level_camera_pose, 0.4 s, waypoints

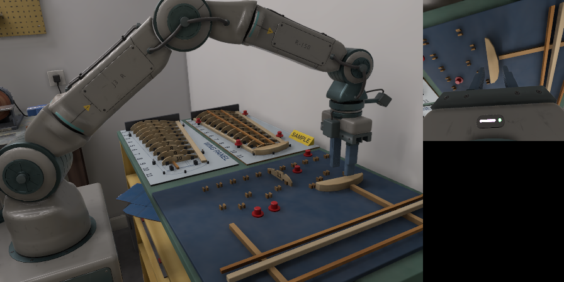R 275 324 683, 0 100 0, 28 0 -96, 40. Base. Camera 387, -2 34 94, 100 7 0
R569581421500600500528500404040 B500500500

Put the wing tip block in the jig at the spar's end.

R569589421500600500528500404040
